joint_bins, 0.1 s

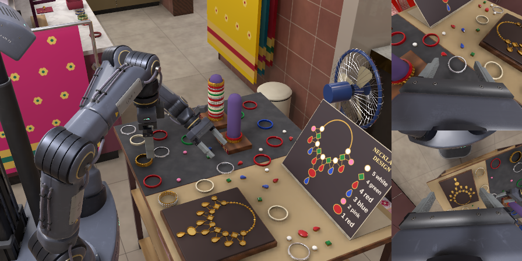R joints -35 18 24 81 -18 99 59, 309 10 402, 0 0 -100, 0 100 0, 110. L joints 42 38 6 94 58 40 52, 552 361 84, 63 -50 -59, -63 -78 0, 87. Torso joints 523. Base. Camera 340 -945 1093, 8 82 -57, 99 -12 -2

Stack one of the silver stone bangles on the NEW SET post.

128 128 128 128 128 128 128 255 127 132 130 127 130 124 125 202 128 128 128 128
